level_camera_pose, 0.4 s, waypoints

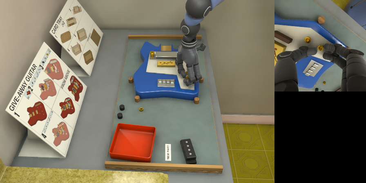R 180 850 1016, 1 100 -1, 41 -1 -91, 17, tips 0 -21 159, 15 19 160, -15 18 160. Base. Camera 911, -3 67 74, 100 5 0
R545712504501600499541499409017t500500500i500500500m500500500 B500500500

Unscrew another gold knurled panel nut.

R545713504501600500524500403007t500502500i500496500m500492500
